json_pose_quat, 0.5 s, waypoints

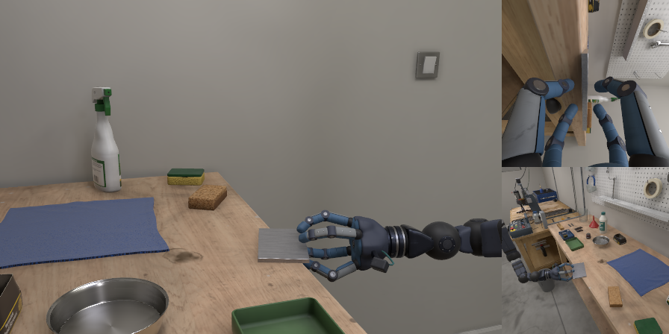R 330 -240 885, 95 -31 -4, -19 -68 71, 49, tips 0 -35 146, 30 0 147, 0 30 147, -29 0 147. Base. Camera 668 499 1241, -29 -93 -25, -96 30 0
{"arm": {"position": [0.330, -0.240, 0.885], "rotation": [0.363, 0.701, 0.168, 0.590], "gripper": 0.049, "thumb": [0.000, -0.035, 0.146], "index": [0.030, 0.000, 0.147], "middle": [0.000, 0.030, 0.147], "ring": [-0.029, 0.000, 0.147]}, "base": [0.000, 0.000, 0.000]}

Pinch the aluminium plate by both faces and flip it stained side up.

{"arm": {"position": [0.341, -0.243, 0.884], "rotation": [0.371, 0.688, 0.164, 0.602], "gripper": 0.037, "thumb": [0.000, -0.027, 0.146], "index": [0.022, 0.000, 0.145], "middle": [0.000, 0.022, 0.145], "ring": [-0.022, 0.000, 0.145]}}
